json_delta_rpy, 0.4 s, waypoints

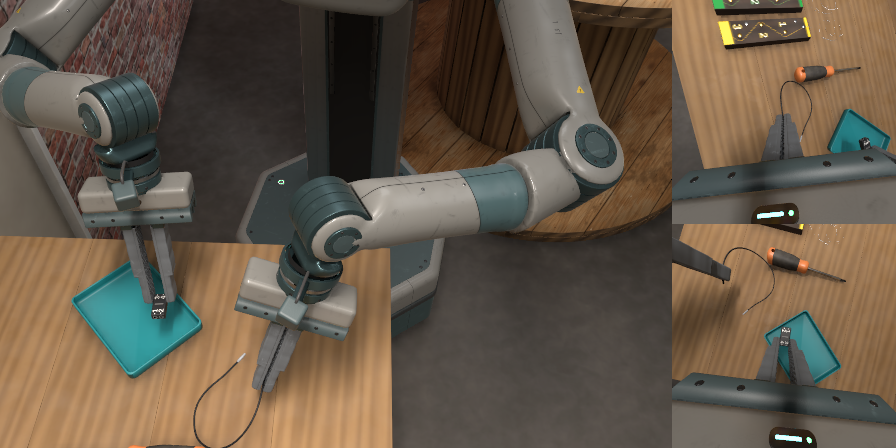R 676 -105 929, 33 12 -94, 29 -96 -2, 17. L 755 64 913, 34 -25 -91, 7 -96 29, 2. Camera 1072 230 1696, -58 -14 -80, -23 97 0

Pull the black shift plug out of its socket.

{"right": {"position": {"x": -7.4, "y": -50.0, "z": -44.2}, "rotation": {"roll": -2.5, "pitch": 4.8, "yaw": -1.5}, "grip": 0.00}, "left": {"position": {"x": -4.7, "y": -4.8, "z": -31.0}, "rotation": {"roll": 9.1, "pitch": 0.1, "yaw": 2.9}, "grip": 0.00}}
